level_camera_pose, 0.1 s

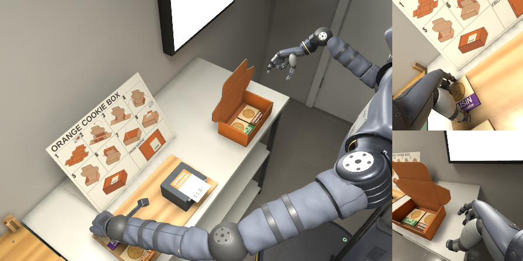R 326 988 1101, -34 76 -55, -85 0 52, 47, tips 15 4 124, 15 89 125, 6 44 74, -10 40 66, -21 39 60. L -287 1090 468, 0 100 0, 78 0 -62, 60, tips 15 4 125, 15 -98 126, 6 -44 74, -10 -40 66, -22 -39 60. Base. Camera 1962, -1 78 63, 100 2 0
R582747525466576445415500552047t500500500i500500500m500500500r500500500l500500500 L428773367500600500578500438060t500500500i500500500m500500500r500500500l500500500 B500500500

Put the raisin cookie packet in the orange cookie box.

Rm500500499 L428773367500600500578500438042t500493501i500508501m500500497r500500497l501500498
